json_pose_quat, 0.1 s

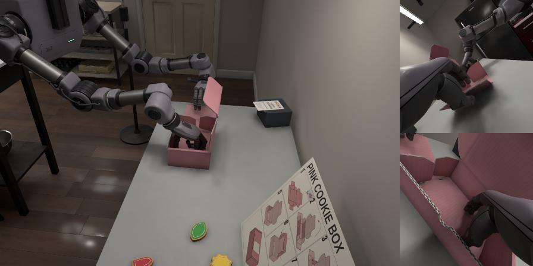R 705 -105 817, 1 0 -100, 82 58 1, 71, tips 15 3 125, 24 89 125, 5 89 125, -11 40 66, -27 38 59. L 632 154 842, 17 -62 -77, -20 74 -64, 29, tips 15 -25 124, 22 -69 125, 5 -69 125, -11 -40 66, -27 -38 60. Base. Camera 1084 -941 1506, -31 77 -56, 92 39 2
{"right": {"position": [0.705, -0.105, 0.817], "rotation": [0.006, 0.460, 0.888, 0.001], "gripper": 0.071, "thumb": [0.015, 0.003, 0.125], "index": [0.024, 0.089, 0.125], "middle": [0.005, 0.089, 0.125], "ring": [-0.011, 0.040, 0.066], "little": [-0.027, 0.038, 0.059]}, "left": {"position": [0.632, 0.154, 0.842], "rotation": [0.048, -0.126, 0.932, -0.337], "gripper": 0.029, "thumb": [0.015, -0.025, 0.124], "index": [0.022, -0.069, 0.125], "middle": [0.005, -0.069, 0.125], "ring": [-0.011, -0.040, 0.066], "little": [-0.027, -0.038, 0.060]}, "base": [0.000, 0.000, 0.000]}

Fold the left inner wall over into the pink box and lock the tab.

{"right": {"position": [0.700, -0.105, 0.803], "rotation": [0.004, 0.459, 0.889, 0.005], "gripper": 0.056, "thumb": [0.015, 0.007, 0.125], "index": [0.024, 0.087, 0.125], "middle": [0.005, 0.088, 0.125], "ring": [-0.011, 0.040, 0.067]}, "left": {"position": [0.628, 0.154, 0.840], "rotation": [0.047, -0.126, 0.932, -0.337], "gripper": 0.022, "thumb": [0.015, -0.030, 0.124], "index": [0.022, -0.064, 0.125], "middle": [0.005, -0.064, 0.125], "ring": [-0.011, -0.040, 0.067], "little": [-0.027, -0.038, 0.059]}}
